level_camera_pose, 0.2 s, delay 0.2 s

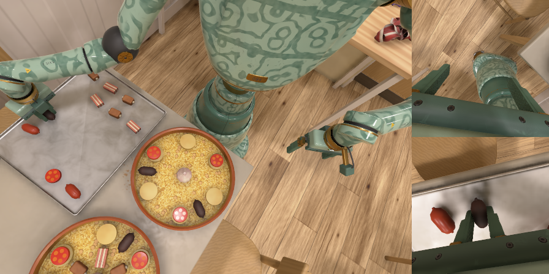R -417 748 334, 0 100 -1, 55 0 84, 24. L 425 628 204, -1 100 1, -99 -1 12, 110. Base. Camera 1518, 14 93 35, 99 -15 0
R396687334500600499555500584024 L606657301499600501401499512110 B500500500

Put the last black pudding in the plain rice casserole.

R397686333500600499552500585022
